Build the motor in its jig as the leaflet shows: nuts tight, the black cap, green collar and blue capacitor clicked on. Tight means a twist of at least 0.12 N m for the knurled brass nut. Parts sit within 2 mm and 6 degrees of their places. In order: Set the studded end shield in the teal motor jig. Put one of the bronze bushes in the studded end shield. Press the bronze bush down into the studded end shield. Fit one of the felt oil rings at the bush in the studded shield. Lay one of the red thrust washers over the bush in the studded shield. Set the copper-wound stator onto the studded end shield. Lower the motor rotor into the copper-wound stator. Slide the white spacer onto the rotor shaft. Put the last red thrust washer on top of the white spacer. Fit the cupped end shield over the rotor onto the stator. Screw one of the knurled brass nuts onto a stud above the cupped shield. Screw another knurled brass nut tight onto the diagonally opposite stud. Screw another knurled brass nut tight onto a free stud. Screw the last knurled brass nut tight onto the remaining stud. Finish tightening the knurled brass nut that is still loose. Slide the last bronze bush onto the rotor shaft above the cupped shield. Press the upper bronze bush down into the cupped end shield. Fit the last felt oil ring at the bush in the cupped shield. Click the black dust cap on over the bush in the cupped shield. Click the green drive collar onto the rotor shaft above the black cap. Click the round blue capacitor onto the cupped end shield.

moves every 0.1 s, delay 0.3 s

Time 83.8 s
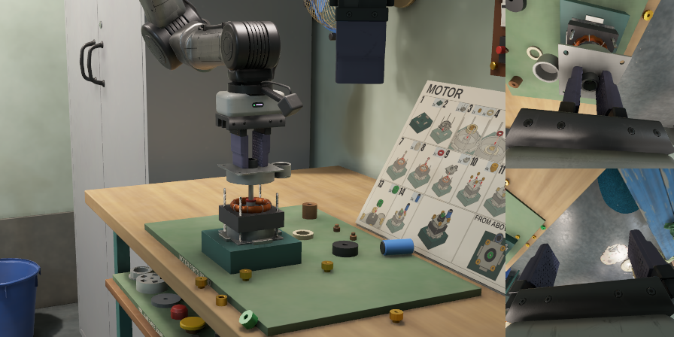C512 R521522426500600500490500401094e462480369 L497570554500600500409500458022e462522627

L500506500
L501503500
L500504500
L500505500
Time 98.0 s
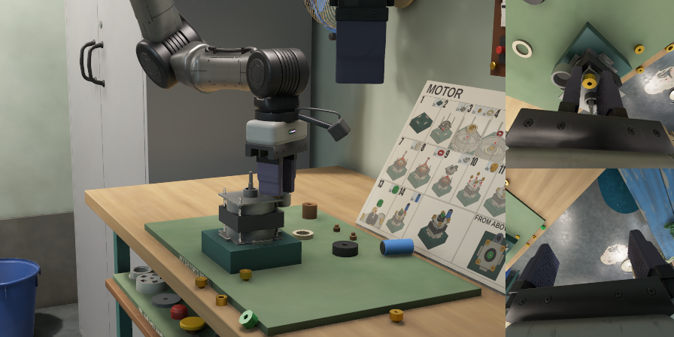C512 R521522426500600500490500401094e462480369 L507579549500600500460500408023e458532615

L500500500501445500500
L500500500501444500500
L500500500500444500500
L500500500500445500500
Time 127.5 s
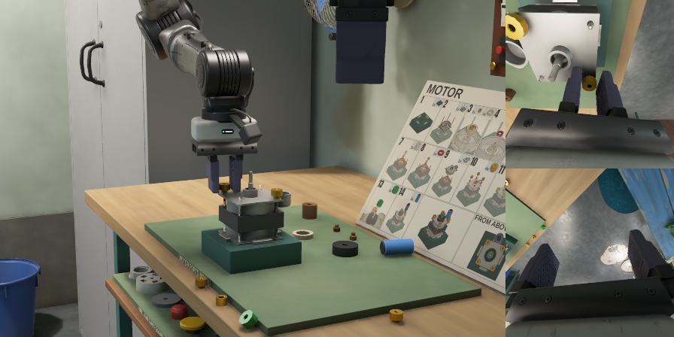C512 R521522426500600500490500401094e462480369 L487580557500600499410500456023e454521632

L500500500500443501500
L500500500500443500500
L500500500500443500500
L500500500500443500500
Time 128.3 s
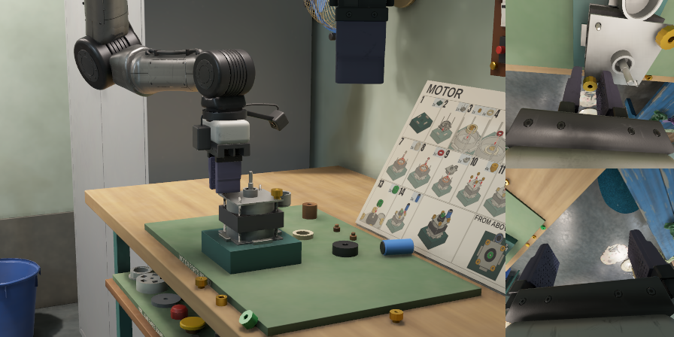C512 R521522426500600500490500401094e462480369 L487580557500600499553499415023e427534613

L500500501500443500500
L500501500500444500500e475507445
L500500499500444500500
L501500499501447500500e485501445
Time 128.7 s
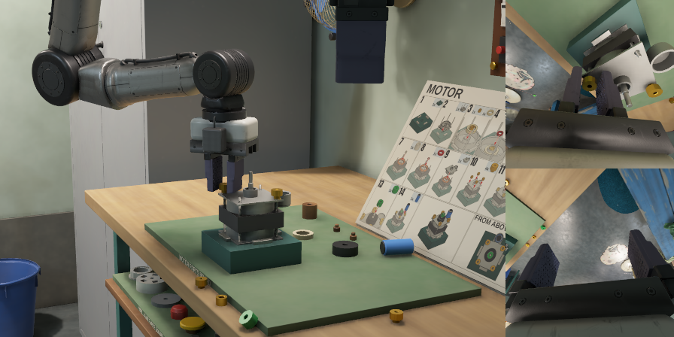C512 R521522426500600500490500401094e462480369 L487580558500600499599500483023e413538593

L500500499501466500500
L501500500500488500500
hold
hold
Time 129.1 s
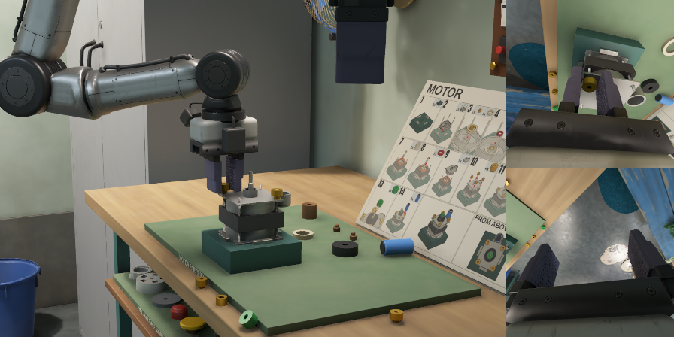C512 R521522426500600500490500401094e462480369 L487580557500600499586501551023e407539575

hold
hold
hold
L500500499
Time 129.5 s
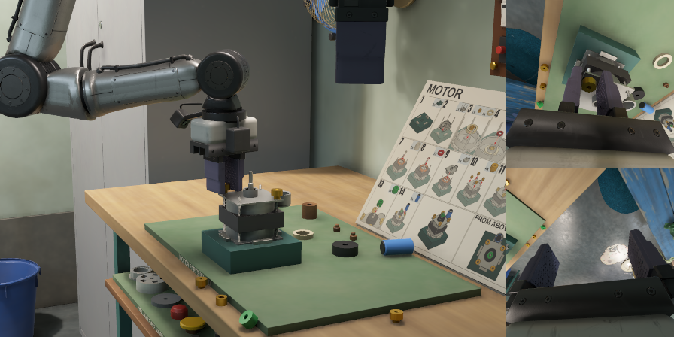C512 R521522426500600500490500401094e462480369 L487580557500600499580501560023e407539572

hold
hold
hold
L501500500500500500486
hold
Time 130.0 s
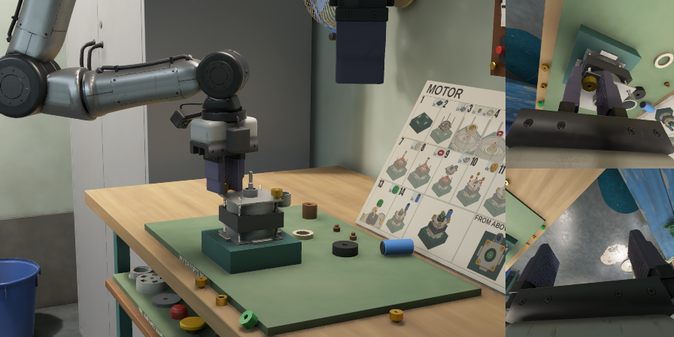C512 R521522426500600500490500401094e462480369 L487580557500600499580500560023e407539571

hold
L499500500500504500500
L500500501500524500500
L500500500500545499500e512500549
L500500500500555499500
L500500500500557499500
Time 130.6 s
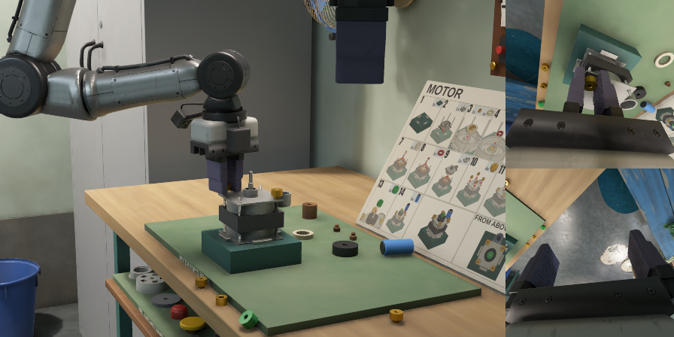C512 R521522426500600500490500401094e462480369 L487580557500600499583501555016e408539575

L500500500501557499500e528491556
L501500500501557499500
L501500500500558500500
L501500500500558500500
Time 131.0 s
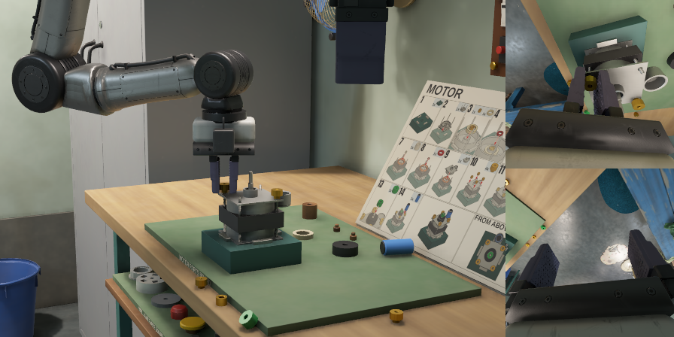C512 R521522426500600500490500401094e462480369 L487580557500600499600500490016e414539593

L501500500500557500500
L501500500500557499500
L501500500500558499500
L501500499500558499500
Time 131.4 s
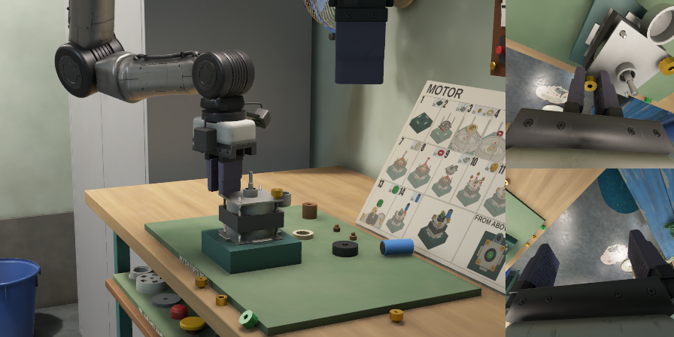C512 R521522426500600500490500401094e462480369 L487580557500600500551500414016e431532617

L501500499500557500500
L501500499500557500500
L501500499500558500500
L501500499500558499500
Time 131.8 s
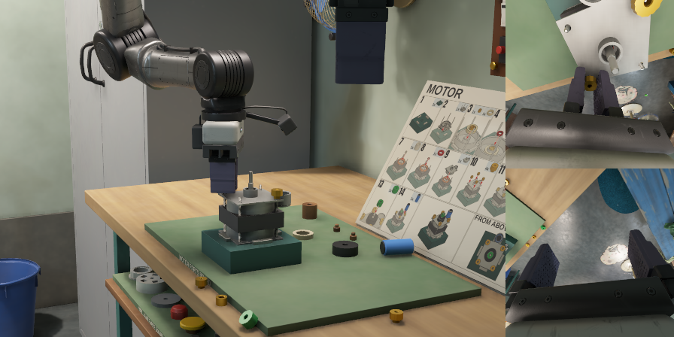C512 R521522426500600500490500401094e462480369 L487580557500600500470500405016e445525627

L501500499500557499500
L500500499500557499500
L500500498500557500500
L500500498500557500500
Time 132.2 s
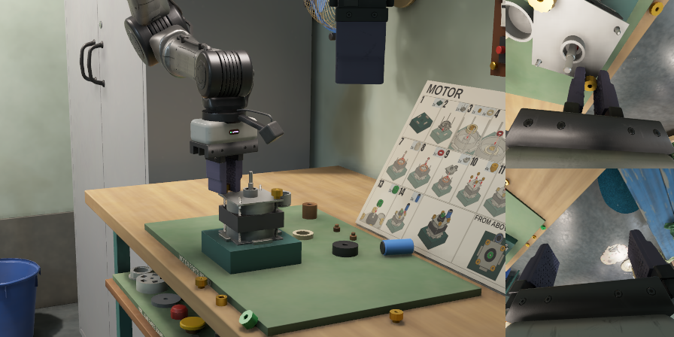C512 R521522426500600500490500401094e462480369 L487580557500600500414500449016e455520631

L500500499500557500500
L500500499500558500500
L500500499500557500500
L499500500499557500500
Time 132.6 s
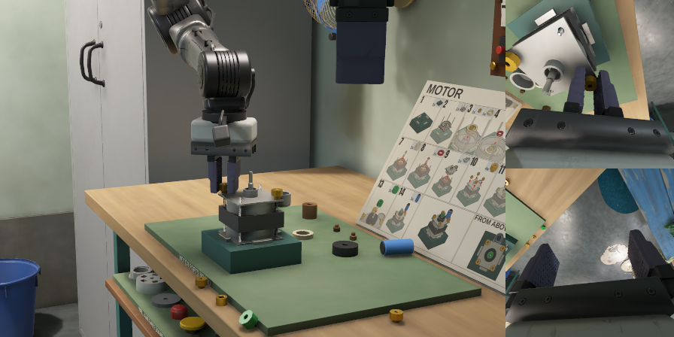C512 R521522426500600500490500401094e462480369 L487580557500600500408500539016e468514634

L499500500499557500500
L499500500500558499500
L499500500500557499500
L499500500500557500500
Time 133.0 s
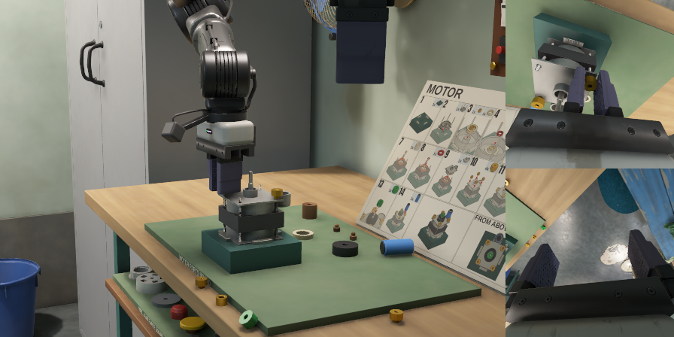C512 R521522426500600500490500401094e462480369 L487580557500600500458500591016e474510634

L499500500500557500500
L499500501500557500500
L499500501500557500500
L499500501500553500500
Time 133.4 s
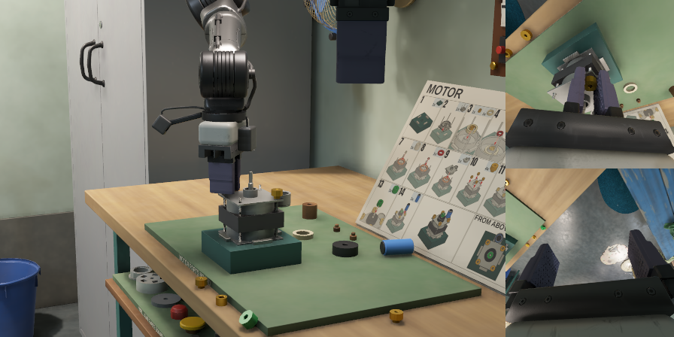C512 R521522426500600500490500401094e462480369 L487580557500600500539500592016e482506634

L500500501500534500500
hold
L500500501500502500500
hold
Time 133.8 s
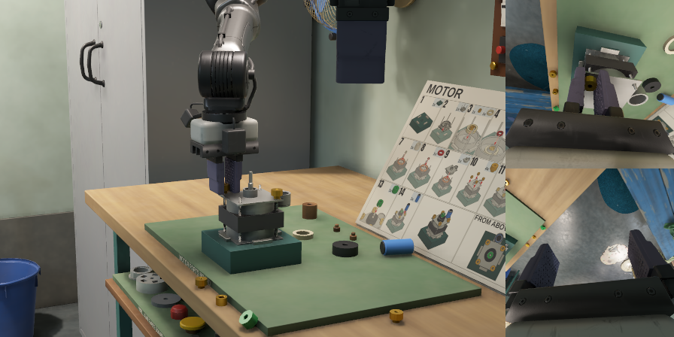C512 R521522426500600500490500401094e462480369 L487580557500600499594500534016e490501632

hold
L500500501500499500510
L500500501500500500507
hold
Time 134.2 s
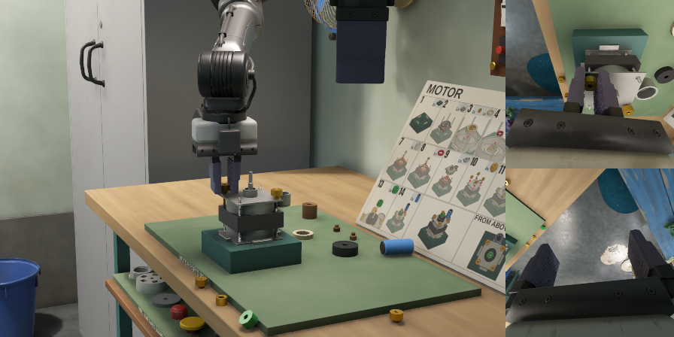C512 R521522426500600500490500401094e462480369 L487580557500600499597500523016e491500632

L500500501500496500500
L500499500500476500500
L500499499500455500500
L500500499500445500500
L500501500500443500500
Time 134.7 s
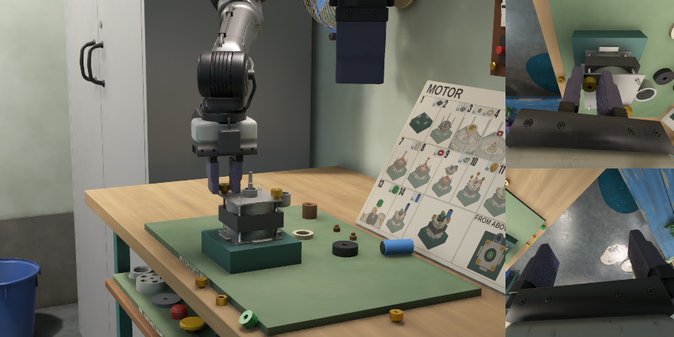C512 R521522426500600500490500401094e462480369 L487580557500600500596500528023e491500632

L501500500500442500500
L500500500500443500500
L500500500500443500500
L500500500500443500500
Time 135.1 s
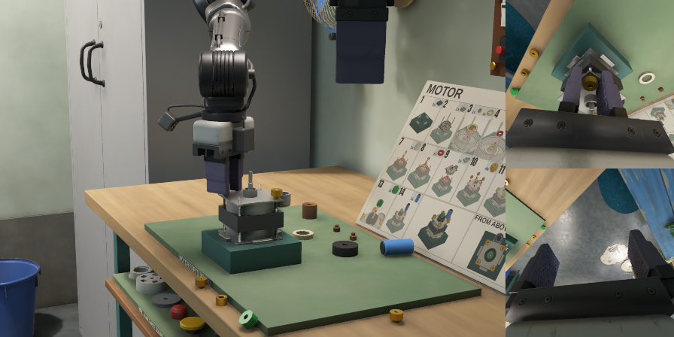C512 R521522426500600500490500401094e462480369 L487580557500600499547500588023e484504634

L500500500500443500500
L500500500500443501500
L500500500500443501500
L500500500500443500500
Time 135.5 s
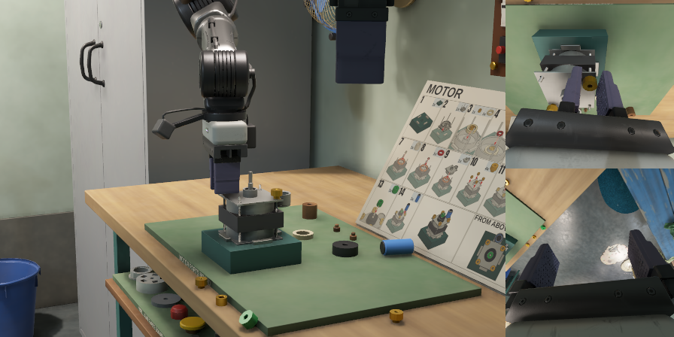C512 R521522426500600500490500401094e462480369 L487580557500600500457500590023e474510635

L500500500500443500500
L500500500500443500500
L500501499500443500500
L500501500500443500500
